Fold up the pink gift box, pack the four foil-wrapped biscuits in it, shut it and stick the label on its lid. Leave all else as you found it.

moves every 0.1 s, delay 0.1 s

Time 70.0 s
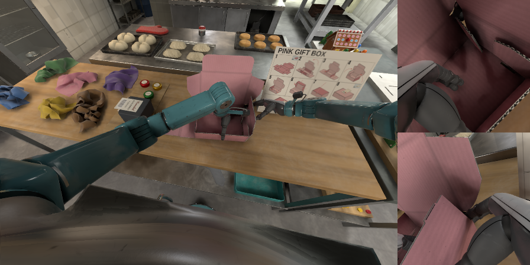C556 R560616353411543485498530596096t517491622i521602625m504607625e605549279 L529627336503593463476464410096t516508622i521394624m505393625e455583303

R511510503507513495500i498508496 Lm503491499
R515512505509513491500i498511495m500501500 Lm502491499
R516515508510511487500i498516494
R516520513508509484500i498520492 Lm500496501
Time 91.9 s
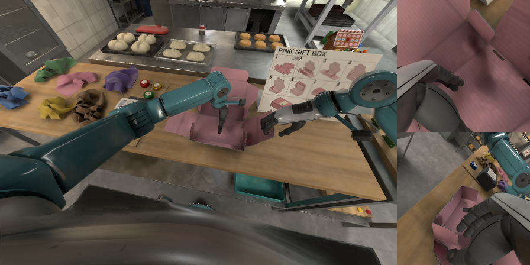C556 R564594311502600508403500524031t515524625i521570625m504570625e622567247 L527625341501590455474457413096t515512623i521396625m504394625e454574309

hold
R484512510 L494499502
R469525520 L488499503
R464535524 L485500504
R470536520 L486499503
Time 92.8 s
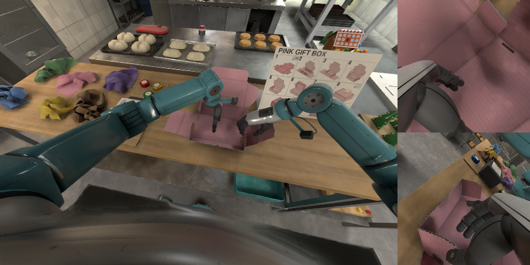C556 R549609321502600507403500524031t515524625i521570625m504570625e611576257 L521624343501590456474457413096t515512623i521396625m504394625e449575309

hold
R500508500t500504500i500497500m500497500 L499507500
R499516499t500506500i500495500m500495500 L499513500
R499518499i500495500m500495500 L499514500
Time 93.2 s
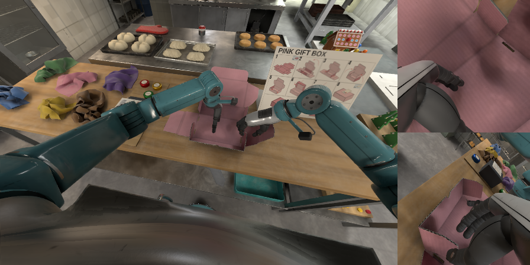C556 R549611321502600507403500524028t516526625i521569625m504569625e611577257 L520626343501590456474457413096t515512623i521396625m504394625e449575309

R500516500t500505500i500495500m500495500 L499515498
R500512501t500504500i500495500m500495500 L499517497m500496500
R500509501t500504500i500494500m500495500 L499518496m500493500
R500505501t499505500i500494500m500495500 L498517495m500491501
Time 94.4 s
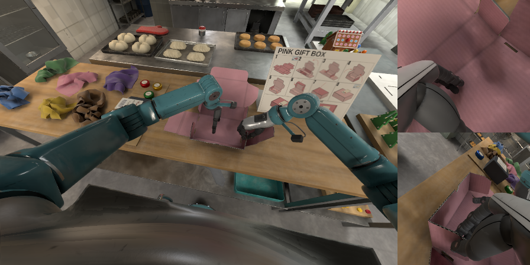C556 R550619323500600501403500524000t515539624i521553625m504554625e609580258 L521627345501592461474463411096t515512623i521396625m504401625e448577309

R505510521492500502500t502519492 Lm501477498
R505512518495500501500t501518493
R505514516496500500500m501494497 Lm501476497
R504517515497500500500 Lm501476496
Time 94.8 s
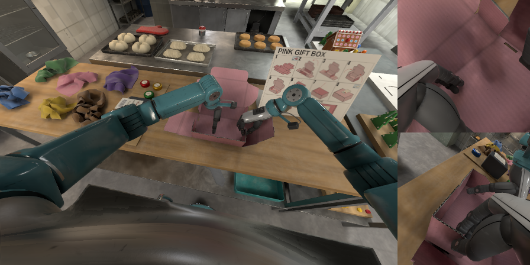C556 R552622331497599490403499524000t516540624i523552625m504553625e602579267 L521627345501592461474463411096t515512623i521396625m504400626e449577309

R504517513497500500500 Lm501475496
R503513508 Lm502474495
Lm502474495
Lm502474495
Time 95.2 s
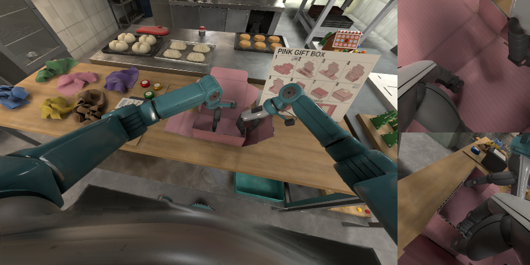C556 R552625334496599486403499523000t517540624i523552625m505553624e598578272 L521627345501592461474463411096t515512623i521396625m504398625e449577310

hold
Lm502474494
L499514499m502473494
L499506501
L502497503
L507487503493501500500t500502500m502475493e509487506
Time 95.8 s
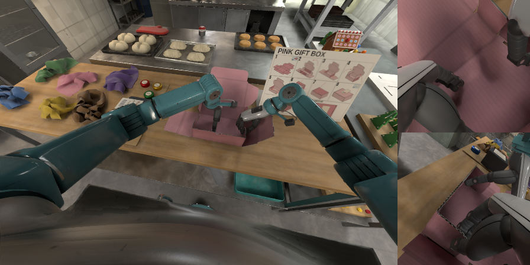C556 R552625334496599486403499523000t518540624i523552625m505553624e598578271 L521626344501591459474461412096t515511623i521396625m505391625e449576310

L511482498
L513482490m499509503
L512488482498500500500m498517506
L511495477m498518505
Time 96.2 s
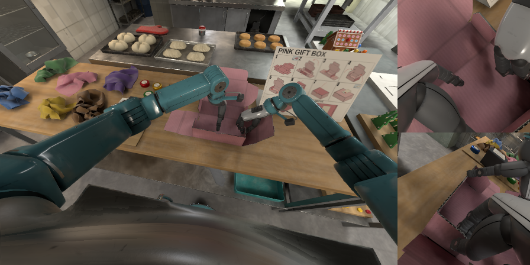C556 R552625334496599486403499523000t517540624i523552625m505553624e598578271 L525619341500589455473457414096t515513623i521396625m505378622e452573311

L508503477m499512502
L504510482
L501516490
L500522497
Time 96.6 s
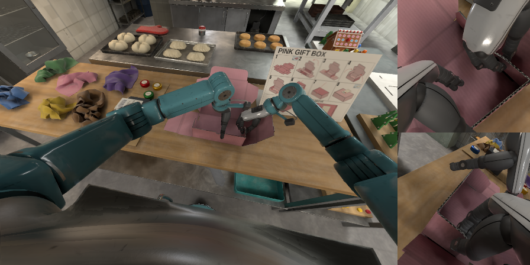C556 R552625334496599486403499523000t517540624i523552625m505553624e598578271 L528621332500589454474456414096t515512623i521396625m504393625e452575309

L501522503
L502518506
L501516506
L500517503m501494500
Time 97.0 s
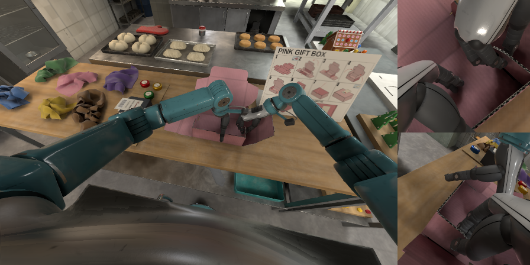C556 R552625334496599487403499524000t517540624i523552625m505553624e598578271 L528627334501590456473457414096t515512623i521396625m504401625e453578308

L499516500m501489500
Lm501486500
Li501496499m501484500
Lt500498501m501482500
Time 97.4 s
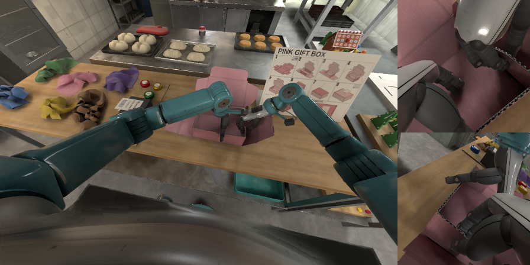C556 R552625334496599487403499524000t517540624i523552625m505553624e598578271 L529628335502591458473460413096t515514623i521397625m504405625e453578308

Li501495498m501479499
Li501495498m501477498
Rt501519493 Lt501497501i501495498m501475498
L499515499i501495498m501473497
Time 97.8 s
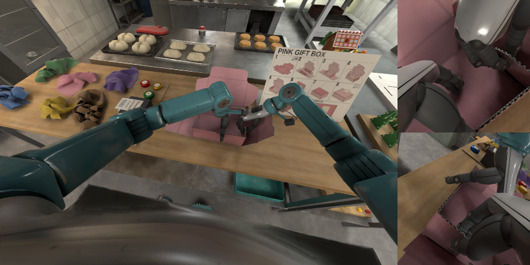C556 R552625334496599487403499524000t517540624i523552625m505553624e598578271 L529628335502591458474460412096t515513623i521396624m504404625e453578308

Li501495498m502471496
Lm502469495
Lm502468494
Li500499500m502467494
Li500501500m502466493
Lt500499500m502465493
Li499502500m502464492
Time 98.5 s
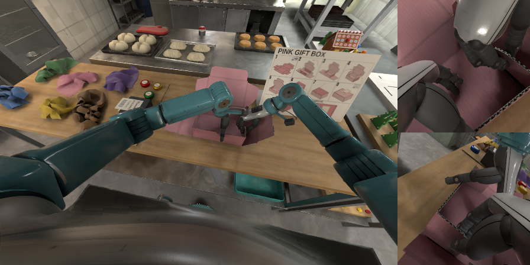C556 R552625335496599487403499524000t517540624i523552625m505553624e598578271 L529628335501591458474460412096t515512623i522392623m504404625e453578308

Li499502501
Lt500501500m502463491
Li500501501m502462490
Lm502461490
Lm502461489
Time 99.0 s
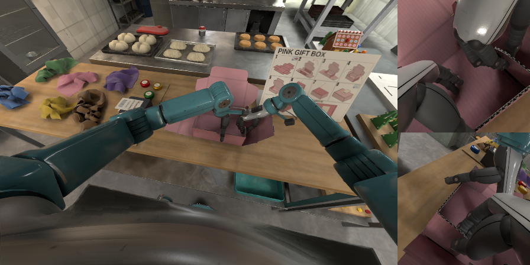C556 R552625335496599487403499524000t517540624i523552625m505553624e598578271 L529627335501591458474460412096t515512623i521394624m504403625e453578308

Lm503460488
hold
Lm503460488
Lm503460488
Lm503460487
Lm503459487
Rt501515494i498490496m500496498
R501506500t500506498i499496498m500498499
R500502500t500499500i500501500m500501500
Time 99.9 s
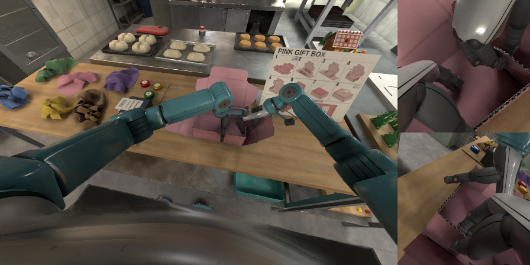C556 R552625335496599487403499524000t517540624i523552625m505553624e598578272 L529627334501591458474460412096t515512623i521394624m504400624e453578308

R500500500t500499500i500501500m500501500
R501498500t500499500i500502500m500502500
R502484499t500498500i500502500m500502500
R504466497500500501500t500495500i501506500m500505500
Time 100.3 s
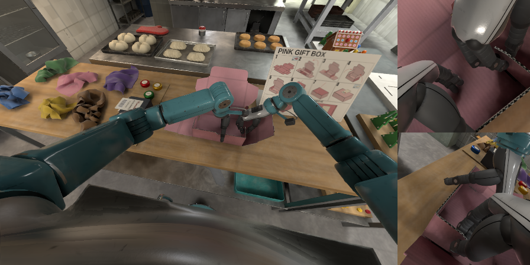C556 R552624334497599487403500524002t517538624i523554625m505555624e599578271 L529627334501591458474460412096t515513623i521394624m504399623e453578308

R510456495t499490500i500512500m500511501
R516456495t499485500i499516500m500514501 Lm502465489
R522460497499501501500t499483500i499518500m500518501
R526464499498503502500t500482500i499518500m499519500 Lm502467490
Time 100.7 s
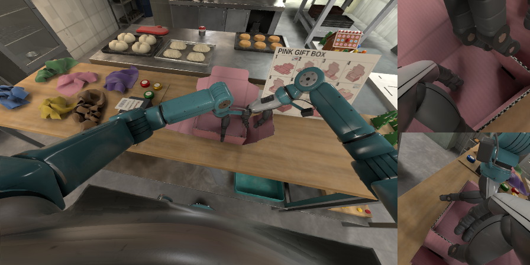C556 R556607331496599487403499524022t516528625i523566625m505565625e605573270 L529627334501591459474460412096t516513623i521394624m505396623e453578308

R526474502497508504500t500482500i499518500m499517500 Lt499497501m502467491
R522485506497512506500t500481500i499517500m500518500 Lm501468491
R519493508496515507500t500482500i499517500m500518500e512497490 Lm501469492
R517498509496516508500t500484499i500514500m500518500e510499489
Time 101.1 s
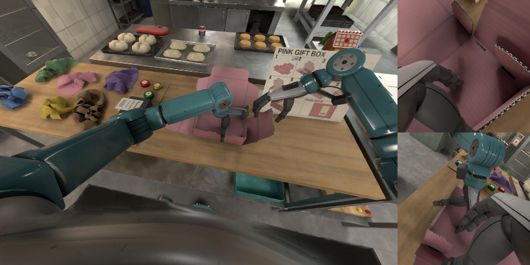C556 R565595330490598486406495534068t515506625i521589625m504588626e610568267 L529627334501591459474460412096t515513623i521394624m505396623e453578308

R515500509496515508500t500489498
R513501509497515507500i500506499 Lt500497501m501469493
R513502509497515507500t500497499 Lt500496501m501470493
R513503509497515507500 Lm501472494
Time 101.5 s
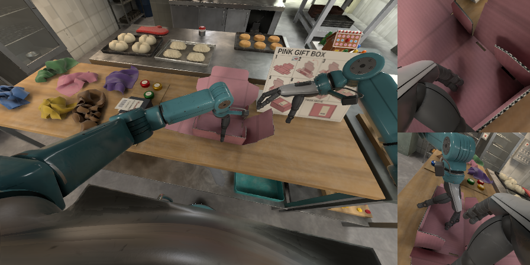C556 R571593333475596485417487555096t515489623i521604625m504605626e614569262 L529627334501591459474460412096t515513623i521394624m504396623e453578308

R513503509497515507500
R512504509496515507500 Lt499498501m501472494
R511504508496515508500
R510505508497515508500 Lm501473495
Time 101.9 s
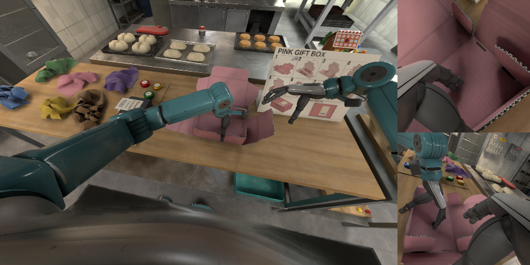C556 R575593335462592488433482572096t515488623i521604625m504606626e616570258 L529627334501591459474461412096t515511623i521394624m504397623e453578308

R510506508497516507500
R510507508497516507500
R509507508497515507500 Lm501473495
R509508508497515507500
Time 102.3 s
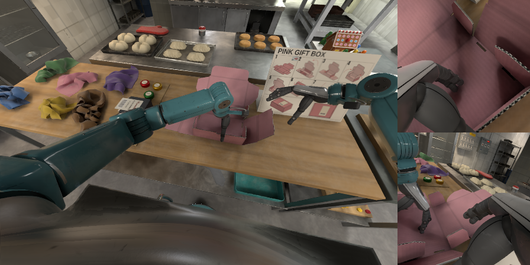C556 R579595338450587494453479586096t515488623i521604625m504606626e618573252 L529627334501591459474461412096t515512623i521394624m504398623e453578308

R508509508497515507500
R507510508497515507500 Lm501474495
R506510508497515508500 Lm501474496
R506511508497515508500e504503488
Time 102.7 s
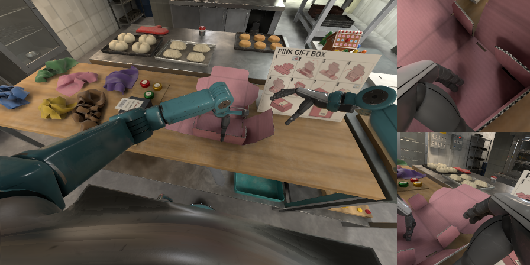C556 R581597340441581502476479595096t515488623i521604625m504606626e619576247 L529627334501591459474461412096t515512623i521394624m504398624e453578308

R505513508496515507500e503503489
R504516508496515507500 Lt500497500
R499525508498512506500 Lm500473495
R493533508498509504500
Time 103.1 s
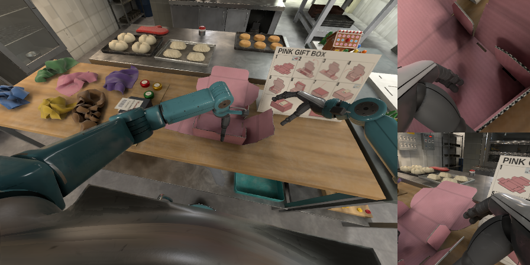C556 R583601343434574513499483598096t515488623i521604625m504606626e619577242 L529627334502591459474461412096t515512623i521394624m504398624e453578308

R485529511499509503500
R479519513499510503500 Lt500498501
R477512515497511504500 Lt500497501
R478510515495513504500
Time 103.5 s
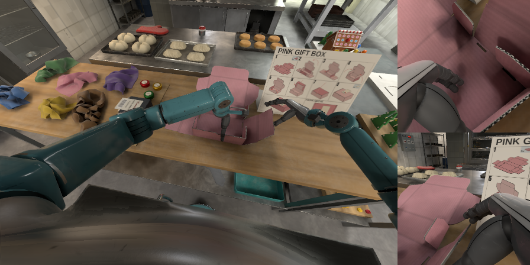C556 R577612347432571521514485598096t515488623i521604625m504606626e615583242 L529627334502591459473461412096t515511623i521394624m504398624e453578308

R481512516493513505500
R486516517492512506500 Lt500497500
R491522516491509506500
R495527515491505505500
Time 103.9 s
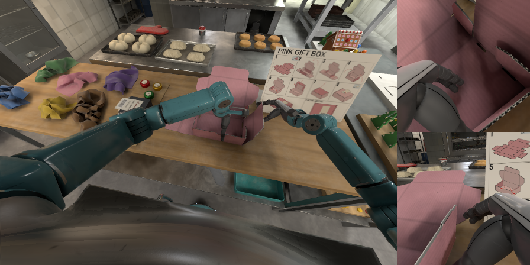C556 R569616353431568527532495595096t515487623i521604625m504606626e609587246 L529627335502591459473461412096t516510623i521394624m504398624e453578308

R497530515493501505500 Lm501472494
R498528514495499505500
R499519510
Rt501501500
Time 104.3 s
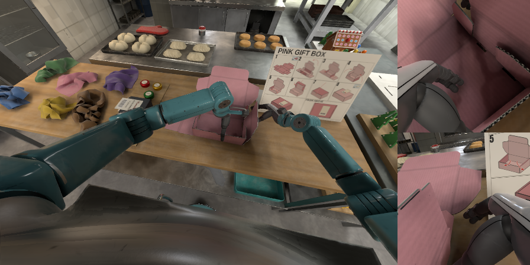C556 R567627358427565522534507594096t515487623i521604625m504606626e603589253 L529627334501591459473461412096t516508623i521394624m504398624e453578308

hold
R501502502
hold
Lm501471494
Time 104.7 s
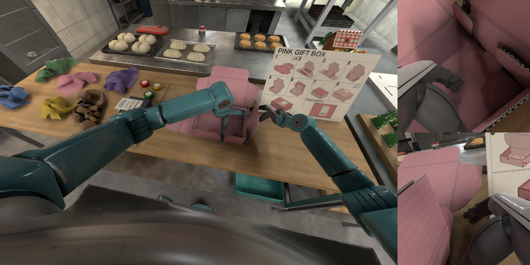C556 R566628358427564521534508594096t514487622i521604625m504606626e602590254 L529627335501591459474461412096t516508623i521394624m504398624e453578308

hold
R501504504499500500500t502502500
R502505505
Rt502502500
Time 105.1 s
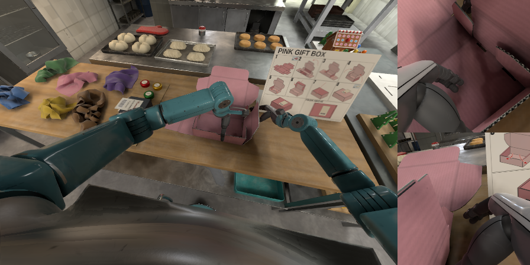C556 R567629359427565521534508594096t515488622i521604625m504606626e602590254 L529627335502591459474461412096t516508623i521394624m504398625e453578308

Rt502503500 Lm501471493
Rt502503501
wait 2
R501504508501496501500 Lm501470493
R501504513502492502500t503502500
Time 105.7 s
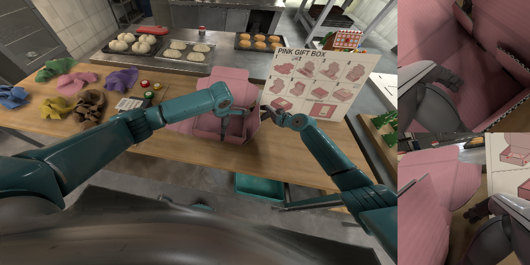C556 R567629359426565520533508594096t515491623i521604625m504606626e602590255 L529627335501591459474461412096t516508623i521394624m504398624e453578308

R499503515502489502500
R496501513503487502500
R493493507505487504500
R491486501506488506500
